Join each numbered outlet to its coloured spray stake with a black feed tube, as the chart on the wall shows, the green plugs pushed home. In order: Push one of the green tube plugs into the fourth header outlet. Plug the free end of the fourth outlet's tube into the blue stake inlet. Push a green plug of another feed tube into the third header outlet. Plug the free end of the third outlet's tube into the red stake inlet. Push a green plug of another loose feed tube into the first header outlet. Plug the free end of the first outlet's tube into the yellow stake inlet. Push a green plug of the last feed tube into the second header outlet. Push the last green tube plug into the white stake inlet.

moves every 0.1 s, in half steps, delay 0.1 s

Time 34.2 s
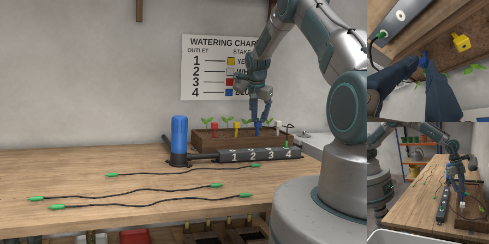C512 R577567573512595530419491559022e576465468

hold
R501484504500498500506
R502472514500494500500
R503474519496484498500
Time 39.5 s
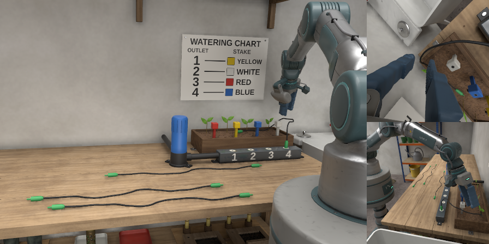C512 R612563592507589544434538435031e595476473

R514516508508474494500
R507512507507482496500
R502508506506488498500
R498504501
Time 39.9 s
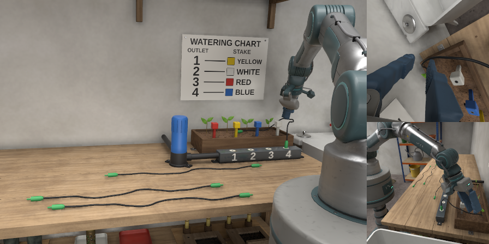C512 R615567594503587550446543428031e597478474

hold
hold
hold
R498496497500498500500
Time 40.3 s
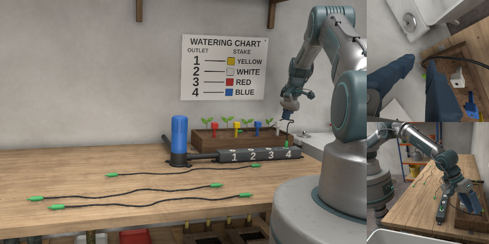C512 R615567594503587550446543428031e598478474

hold
R496498498500496497500
R494502502500490493500
R491506504496484488500
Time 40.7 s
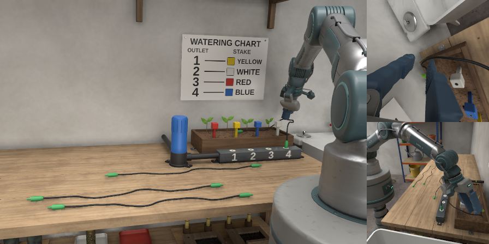C512 R614568595503587550451545425031e597479474

R490508507497480485500
R488510507497478483500
R491510508496478481500
R491514509495478482500
